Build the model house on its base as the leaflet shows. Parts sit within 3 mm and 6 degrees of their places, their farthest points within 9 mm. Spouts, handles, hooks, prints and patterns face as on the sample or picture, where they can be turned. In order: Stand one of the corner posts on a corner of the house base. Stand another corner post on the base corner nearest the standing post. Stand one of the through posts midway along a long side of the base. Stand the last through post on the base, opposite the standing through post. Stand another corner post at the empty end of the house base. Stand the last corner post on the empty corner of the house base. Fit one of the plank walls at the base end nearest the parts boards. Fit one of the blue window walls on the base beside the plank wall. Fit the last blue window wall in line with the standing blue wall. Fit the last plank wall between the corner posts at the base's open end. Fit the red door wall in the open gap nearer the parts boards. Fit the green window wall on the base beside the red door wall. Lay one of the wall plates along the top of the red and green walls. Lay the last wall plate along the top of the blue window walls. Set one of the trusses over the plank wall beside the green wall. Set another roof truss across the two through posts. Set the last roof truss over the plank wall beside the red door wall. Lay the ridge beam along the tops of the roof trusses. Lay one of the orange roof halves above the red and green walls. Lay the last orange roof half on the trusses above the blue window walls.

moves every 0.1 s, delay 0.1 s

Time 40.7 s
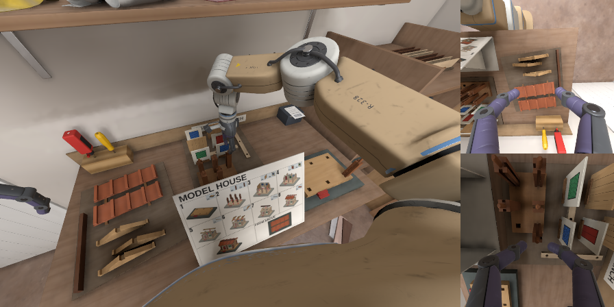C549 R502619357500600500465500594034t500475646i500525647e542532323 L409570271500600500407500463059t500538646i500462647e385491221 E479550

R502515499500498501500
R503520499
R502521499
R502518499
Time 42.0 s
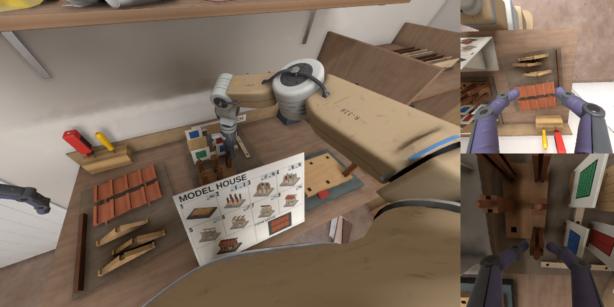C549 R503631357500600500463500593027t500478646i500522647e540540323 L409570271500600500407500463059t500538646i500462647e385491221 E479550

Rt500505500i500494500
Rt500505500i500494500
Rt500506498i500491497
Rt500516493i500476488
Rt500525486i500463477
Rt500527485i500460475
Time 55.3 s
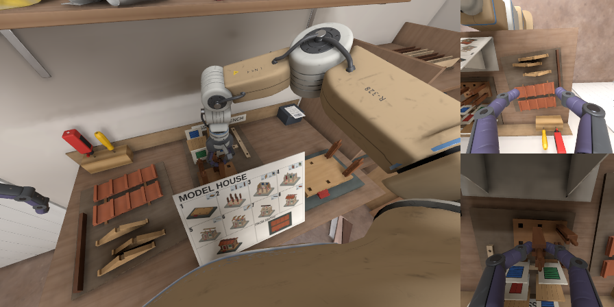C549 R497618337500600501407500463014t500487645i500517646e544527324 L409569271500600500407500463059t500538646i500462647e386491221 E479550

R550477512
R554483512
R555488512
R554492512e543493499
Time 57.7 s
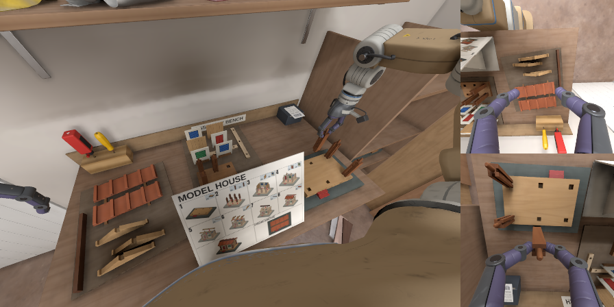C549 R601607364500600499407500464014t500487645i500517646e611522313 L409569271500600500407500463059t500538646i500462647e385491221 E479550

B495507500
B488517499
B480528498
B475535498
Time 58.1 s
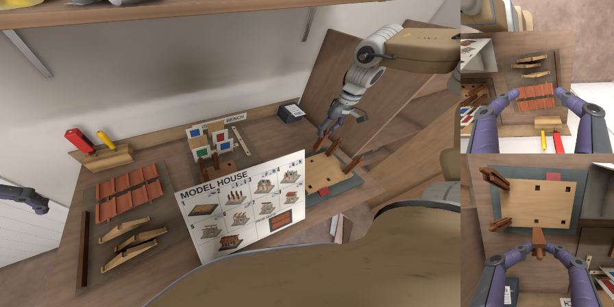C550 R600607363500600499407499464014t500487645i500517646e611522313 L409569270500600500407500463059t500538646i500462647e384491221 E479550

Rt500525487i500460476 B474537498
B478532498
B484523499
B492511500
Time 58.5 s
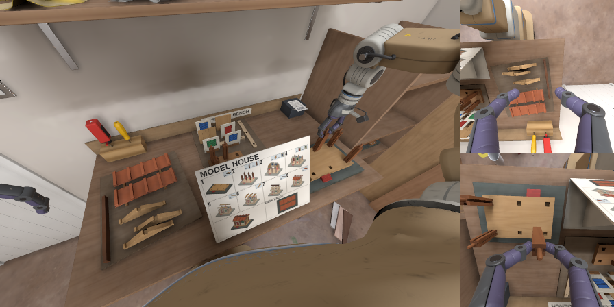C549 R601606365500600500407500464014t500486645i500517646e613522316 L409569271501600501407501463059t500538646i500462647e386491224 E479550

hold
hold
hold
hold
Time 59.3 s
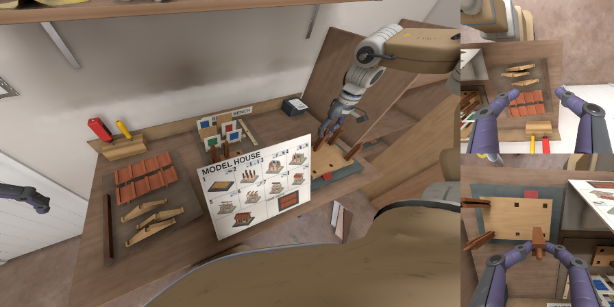C549 R601606364500600500407500464014t500486645i500517646e612522314 L409569271500600500407500463059t500538646i500462647e385491222 E479550

hold
hold
R506503498
R513508498500500501500
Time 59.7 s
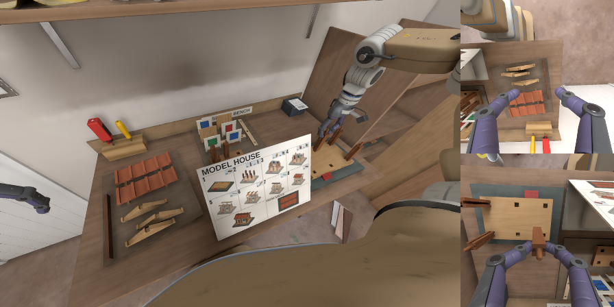C549 R601607364500600499407500464014t500486645i500517646e611522313 L409569271500600500407500463059t500538646i500462647e385491221 E479550

R523510495
R530510490500500502500
R536511483500500502500
R538511479500500502500
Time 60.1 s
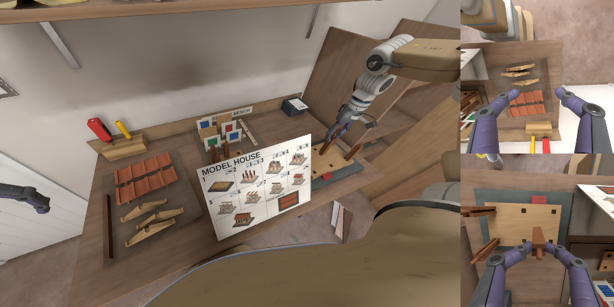C550 R612612361497600499407497464014t500486645i500517646e615525311 L409569271500600500407500463059t500538646i500462647e385491221 E479550

R532509481
R525508484
R513510491e503510498
R504512496e501511501
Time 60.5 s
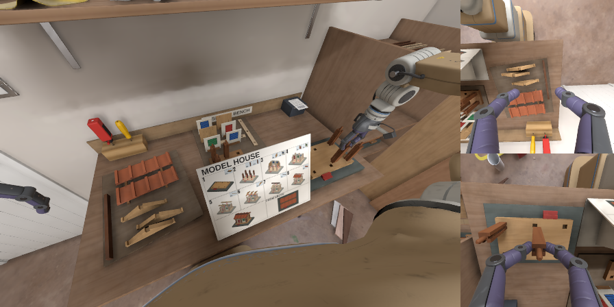C549 R624617355496600499407496464014t500486645i500517646e622529305 L409569271500600500407500463059t500538646i500462647e384491222 E479550

R500507498
R500501498
hold
R499498498
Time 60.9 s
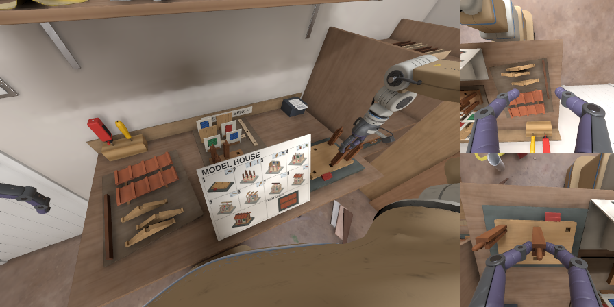C549 R625620354496600499407496464014t500486645i500517646e623532305 L409569271500600500407500463059t500538646i500462647e384491221 E479550

hold
hold
R498498498
R497497498
R497497498
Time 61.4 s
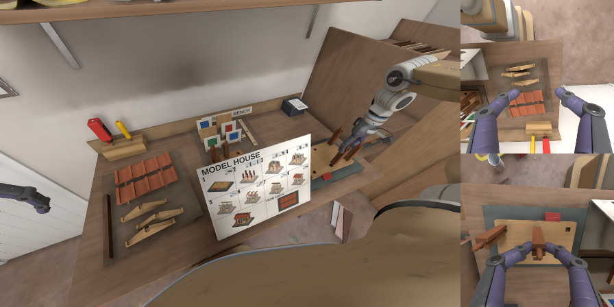C549 R625620355496600499407496464014t500486645i500517646e623532305 L409569271500600500407500463059t500538646i500462647e384491222 E479550

hold
hold
hold
R500502499500499500500
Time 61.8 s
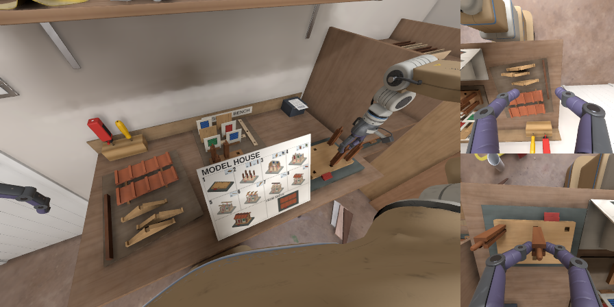C549 R624620354496600499407496464014t500486645i500517646e623532305 L409569271500600500407500463059t500538646i500462647e384491222 E479550

R501505500
R501507500
R500507499
R499507498
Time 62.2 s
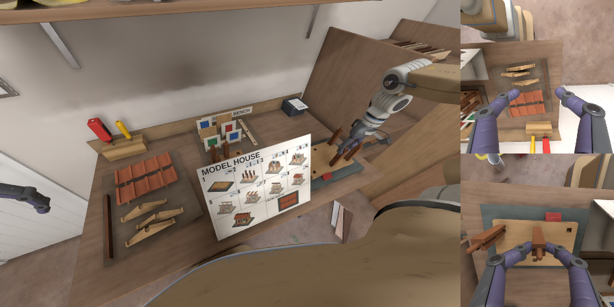C549 R625623355496600498407496463014t500486645i500517646e622533306 L409569271500600500407500463059t500538646i500462647e384491222 E479550

R499507498
R500509498
R500509498
R500507498
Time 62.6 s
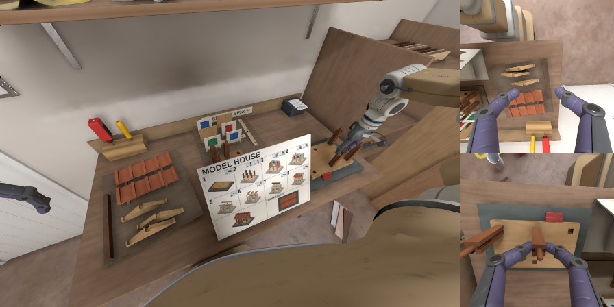C549 R625626355496600499407496463014t500487645i500517646e622534307 L409569271500600500407500463059t500538646i500462647e385491222 E479550

hold
hold
R501501498t500519491i500468483
R501499498t500507498i500488496
R500499498t500499500i500501500
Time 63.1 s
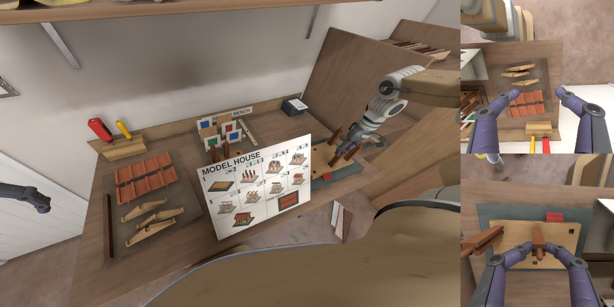C549 R625626355496600499407496463014t500486645i500517646e622535307 L409569271500600500407500463059t500538646i500462647e385491222 E479550

R500497498t500497500i500503500
R499489498t500495500i500504500
R499480498t500490500i500507500
R499474498i500506500
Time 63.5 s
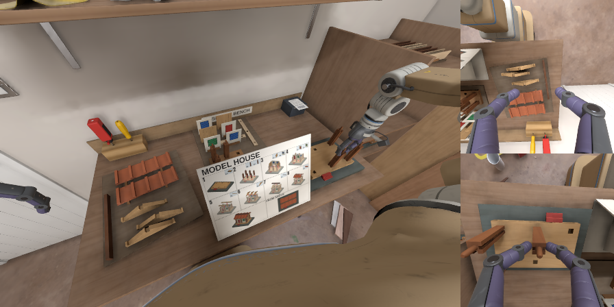C549 R625624355496600499407496463023t500482645i500521646e622534306 L409569271500600500407500463059t500538646i500462647e384491222 E479550

R498475500t500495500i500503500
R490481509501500500500
R481487519i500499500
R473490529502500501500
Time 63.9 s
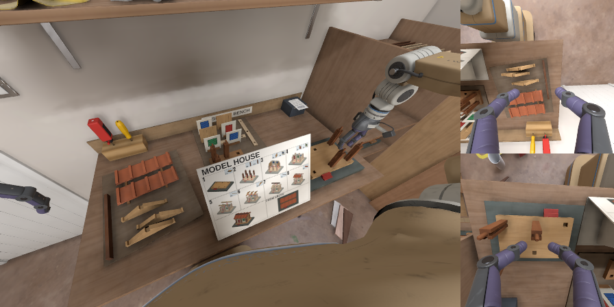C549 R622615358496600500407496463035t500475646i500526646e622531306 L409569271500600500407500463059t500538646i500462647e384491222 E479550

R465489535503500501500
R458488532503500501500
R452488526503500501500
R449490518504500501500
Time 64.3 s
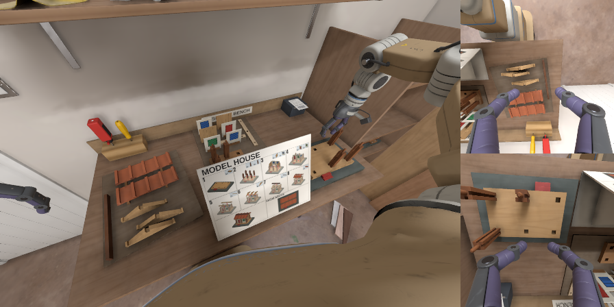C550 R607611372495600503407496463034t500475646i500525646e609529316 L409569271500600500407500463059t500538646i500462647e385491221 E479550

R447491512504500501500
R446492508504500501500
R444492506503500501500
R444494503503500501500
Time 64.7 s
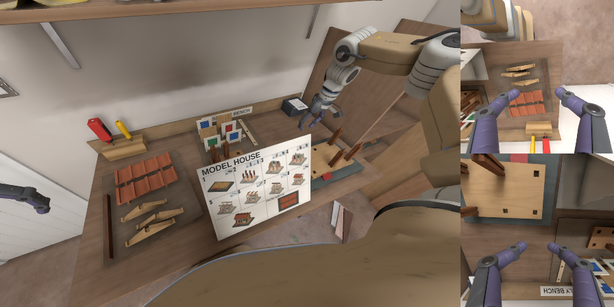C549 R584608378494599508407497463034t500475646i500525646e602527320 L409569271500600500407500463059t500538646i500462647e385491221 E479550

R443495501503500501500
R443496499504500501500
R444498497504500501500
R444500496503500501500e469496508
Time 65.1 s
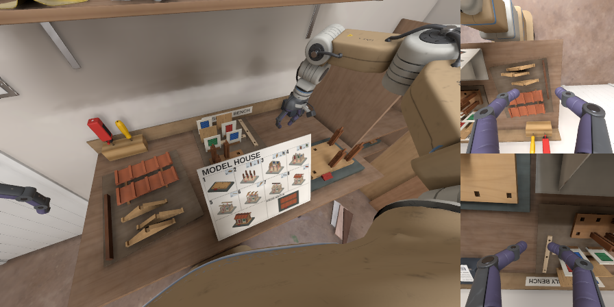C549 R561607379493599513407498463034t500475646i500525646e593527324 L409569271500600500407500463059t500538646i500462647e385491221 E479550

R445501495503500501500e465496508
R444503493503500501500e465501507
R444505491503500502500e465505506
R444507491504500502500
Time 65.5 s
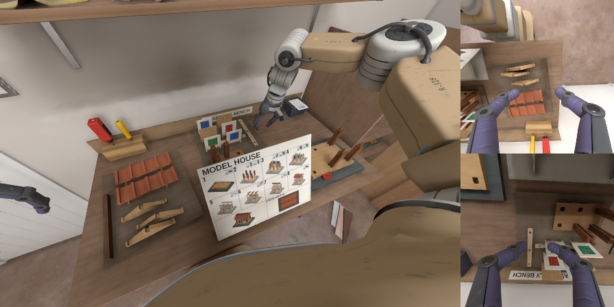C549 R537609377492598517407499463034t500475646i500525646e580526327 L409569271500600500407500463059t500538646i500462647e385491221 E479550

R446508489504500501500
R446509488503500501500
R449509489503500501500
R454508490503500501500
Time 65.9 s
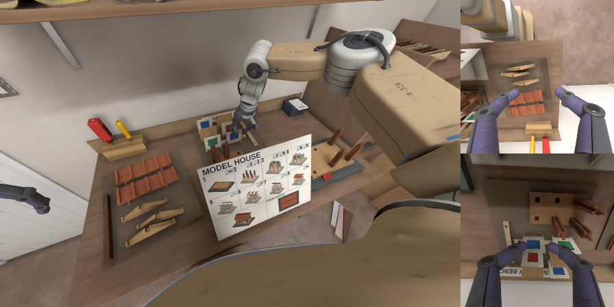C549 R514613373491597521407500463034t500475646i500525646e565529328 L409569271500600500407500463059t500538646i500462647e385491221 E479550

R462507491502500501500
R478510494
R492511498
R500507499
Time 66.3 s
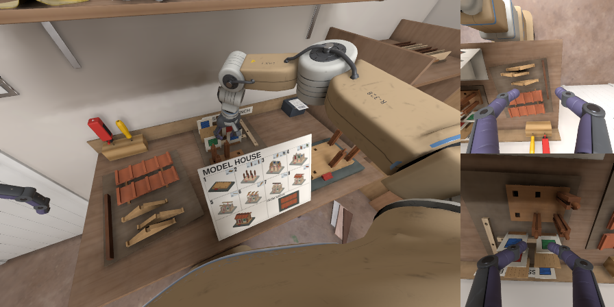C549 R500617371491597523407500463034t500475646i500525646e551533326 L409569271500600500407500463059t500538646i500462647e386491221 E479550

R501502499
hold
hold
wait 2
R503499499
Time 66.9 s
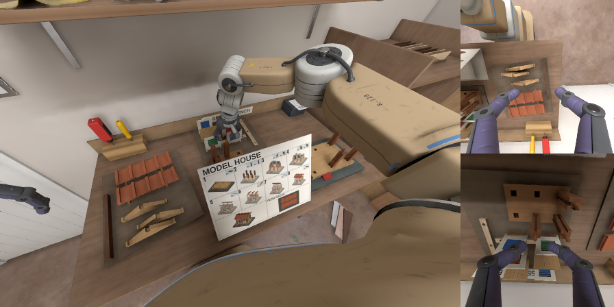C549 R500618371490597524407500463034t500475646i500525646e550534326 L409569271500600500407500463059t500538646i500462647e385491221 E479550

R504499499
R504499498
hold
hold
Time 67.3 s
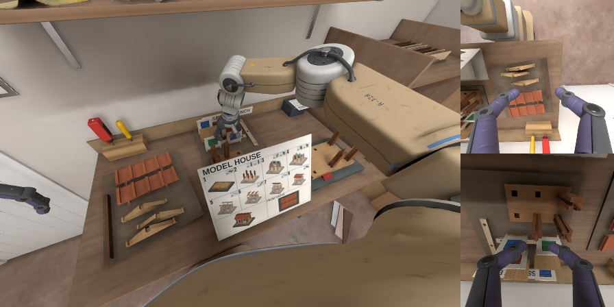C549 R500619371490597524407500463034t500475646i500525646e551534326 L409569271500600500407500463059t500538646i500462647e385491221 E479550

R502500499
R501506500
R501514501
R501520500501501500500
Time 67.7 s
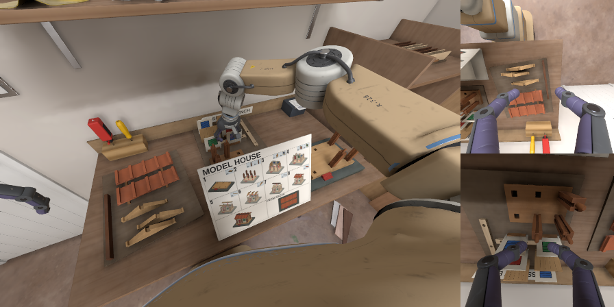C549 R500621371490597524407500463034t500475646i500525646e550535326 L409569271500600500407500463059t500538646i500462647e385491221 E479550

R501521500
R502518499
R502513499
R502507498
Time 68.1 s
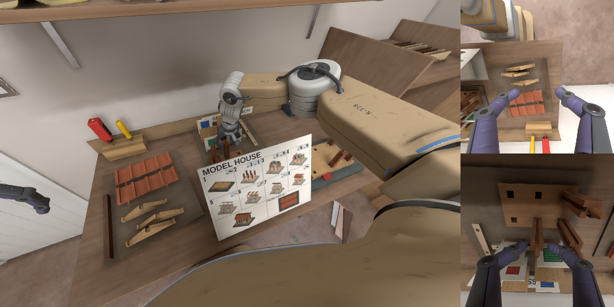C549 R500629372491597524407500464034t500475646i500525646e549541326 L409569271500600500407500463059t500538646i500462647e385491221 E479550

hold
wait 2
Rt500504500i500496500
hold
Rt500504500i500495500
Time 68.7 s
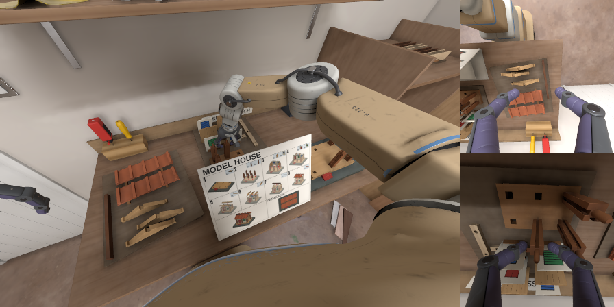C549 R500631372490596525407500464032t500476646i500524646e549542326 L409569271500600500407500463059t500538646i500462647e385491221 E479550

Rt500504500i500496500
Rt500504500i500496500
Rt500504500i500496500
Rt500504500i500495500
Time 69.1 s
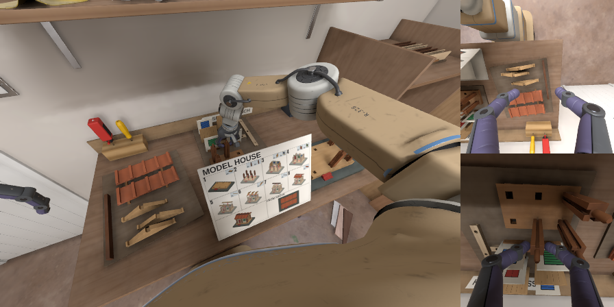C549 R500631372490596525407500464021t500481646i500519646e549542326 L409569271500600500407500463059t500538646i500462647e385491221 E479550

Rt500504499i500493498
Rt500514494i500477490
Rt500524488i500465480
R501493499t500526486i500462477
R501484499t500527486i500462477
R506476499500502500500e503484502
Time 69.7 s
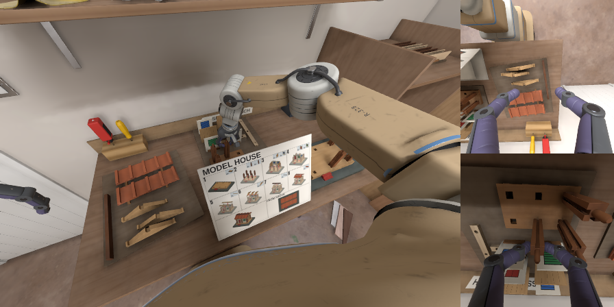C549 R500630372490596525407500464015t500484645i500516646e549542326 L409569271500600500407500463059t500538646i500462647e385491221 E479550

R514472500500505500500e510480503
R526472501500510500500
R540476503499516500500
R550479504499521500500
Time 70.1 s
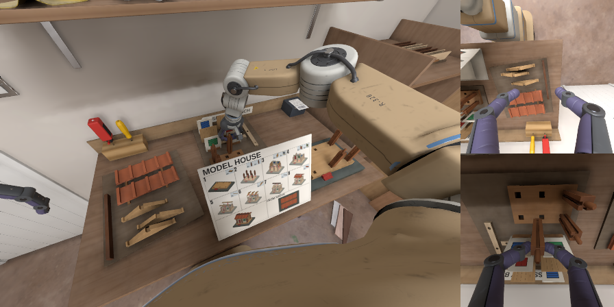C549 R506620372492596526404500471015t500484645i500516646e555534327 L409569271500600500407500463059t500538646i500462647e386491221 E479550

R554483505499522500500
R555486506499522500500
R554489507500522499500e528489498
R554492508500522499500e524488497
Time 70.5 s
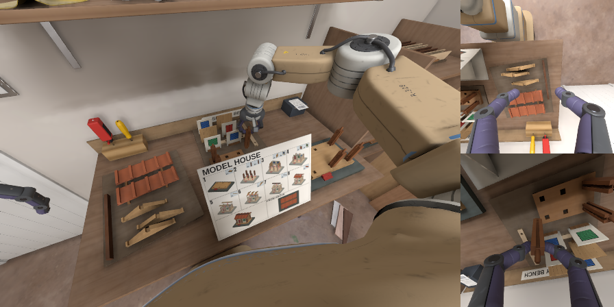C549 R527612375500597526400499502015t500484645i500516646e570530329 L409569271500600500407500463059t500538646i500462647e385491221 E479550

R555494510500522500500e521489497
R553496511499521500500e518495497
R555498512499522499500e516501497
R555500513500522499500e513505498
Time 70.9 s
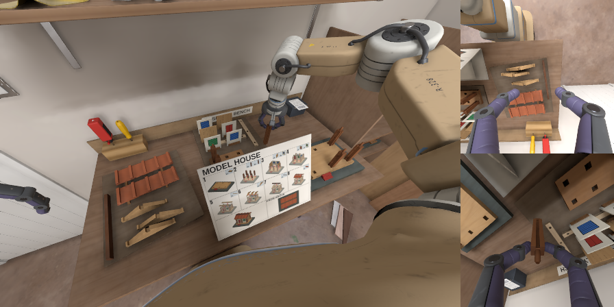C549 R550610380508597524406499533015t500484645i500516646e581526327 L409569271500600500407500463059t500538646i500462647e385491221 E479550

R554501512500522500500e510506499
R554502509500522500500e508506499
R554503505500522499500
R555502502500522499500
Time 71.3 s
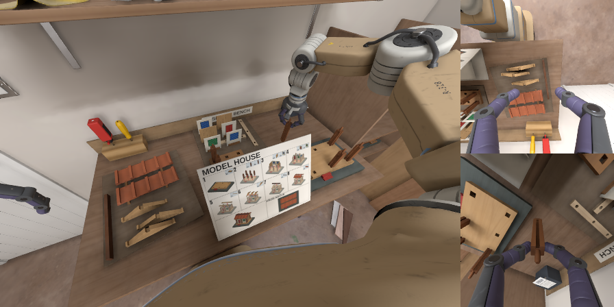C549 R573611385515597519421500561015t500484645i500516646e587528326 L409569271500600500407500463059t500538646i500462647e385491221 E479550

R555503497500522499500
R553504493501522499500
R555504489501522500500
R549505488500518500500
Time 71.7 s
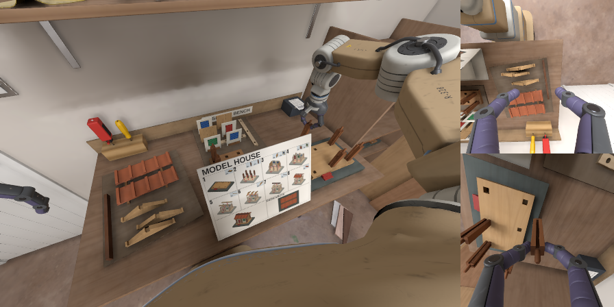C550 R596613385521597513445500584015t500484645i500516646e592531325 L409569271500600500407500463059t500538646i500462647e385491221 E479550

R538505489500512499500
R525508492500507499500
R511512495
R502511497
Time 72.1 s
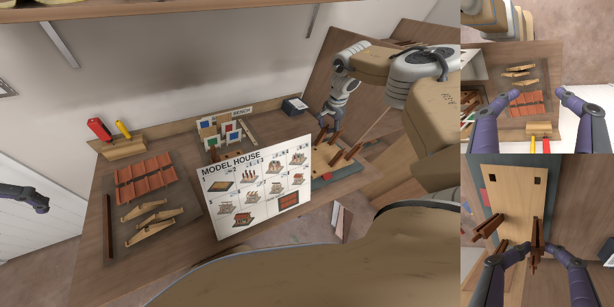C549 R613616381523597509463500593015t500484645i500516646e597534323 L409569271500600500407500463059t500538646i500462647e385491221 E479550

hold
R499500498
hold
hold
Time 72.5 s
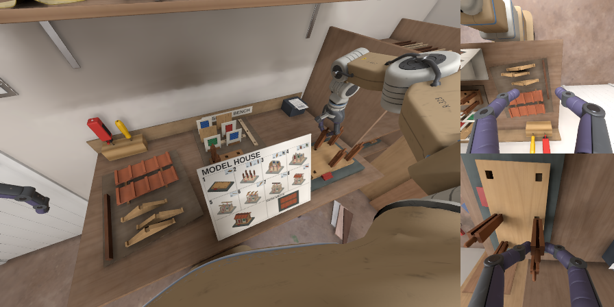C549 R614620381523597509463501593015t500484645i500516646e597536323 L409569271500600500407500463059t500538646i500462647e385491221 E479550

hold
hold
R497497497
R497497496
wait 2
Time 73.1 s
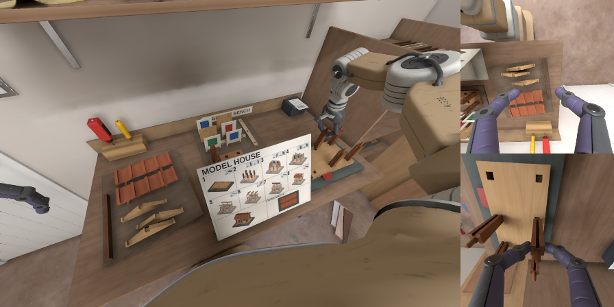C549 R614620381523597509463501593015t500484645i500516646e597536323 L409569271500600500407500463059t500538646i500462647e385491221 E479550

hold
R499501497502501500500
R500505496503502499500
R501506496
R500506497
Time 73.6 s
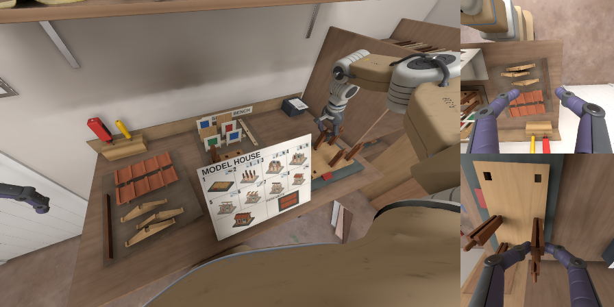C549 R614621380524597510464499593015t500484645i500516646e600536322 L409569271500600500407500463059t500538646i500462647e385491221 E479550

R499507498
R499507498
R499508498
R500509498
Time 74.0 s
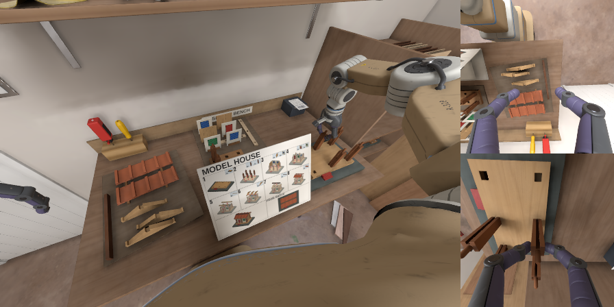C549 R614624380524596511465498594015t500485645i500516646e600538323 L409569271500600500407500463059t500538646i500462647e385491222 E479550

R501508498
hold
R500503498
R500503498
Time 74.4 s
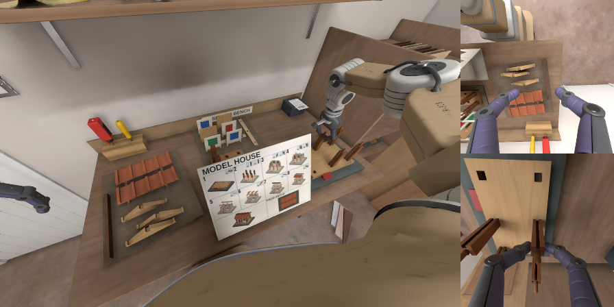C549 R614626381525596511465498594015t500485645i500516646e599539323 L409569271500600500407500463059t500538646i500462647e385491222 E479550

Rt500520491i500469484
R500501498t500507497i500489496
R500499498500501501500t500499500i500501500
R500499498t500497500i500503500
R500497498500500500500t500495500i500504500
R500488498t500492500i500507500
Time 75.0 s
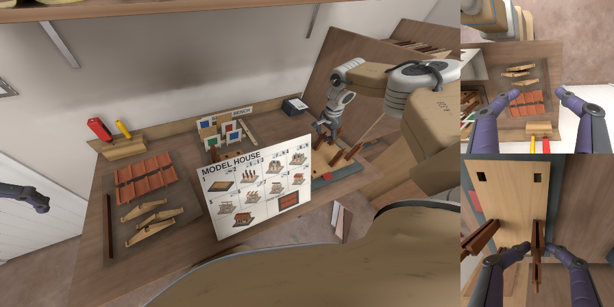C549 R614626380524597511465498594021t500482645i500519646e599539322 L409569271500600500407500463059t500538646i500462647e385491221 E479550

R500478498t500494501
R499474497i500504500
R498474497
R490478499500497500500
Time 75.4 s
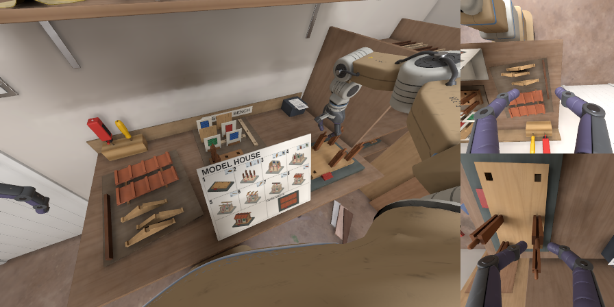C549 R614618380524596511465498594034t500475646i500525646e601535322 L409569271500600500407500463059t500538646i500462647e385491221 E479550

R480484502500494501500e492490503
R467489504499489502500e485490506
R457493506499485502500
R451496506498482502500
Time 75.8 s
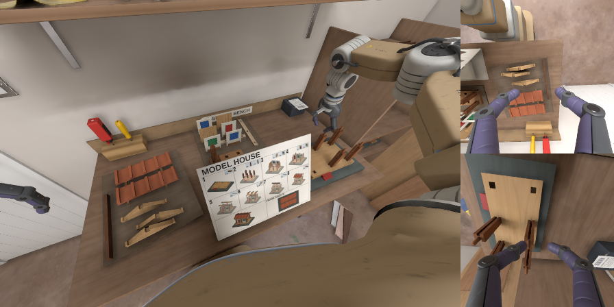C549 R604612382521597513454498589034t500475646i500525646e599530322 L409569271500600500407500463059t500538646i500462647e385491221 E479550

R449498504498482502500
R449499500498482503500
R450498496498481503500
R451497492498481503500
